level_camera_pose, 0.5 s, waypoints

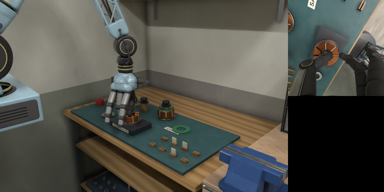R -82 412 998, -2 100 -6, -44 -6 -90, 20, tips 0 -24 176, 30 95 176, 0 20 179, -30 94 177. Camera 497, -1 32 95, 100 3 0
R479603500498600494456494410020t500500500i500500500m500500500r500500500

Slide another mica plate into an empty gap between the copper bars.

R479600500498600494456494410026t500498500i500523487m500503500r500527484
